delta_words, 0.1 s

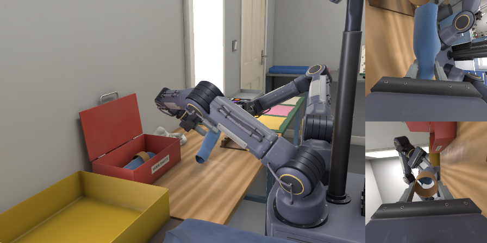R 205 407 1417, -60 0 -80, 0 100 0, 59. L 98 420 1258, 77 63 -7, 48 -65 -59, 39. Camera 560, -1 28 96, 100 4 0

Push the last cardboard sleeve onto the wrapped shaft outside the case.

R near 1 tipaway 0 close 2 L up 1 tipaway 0 close 9
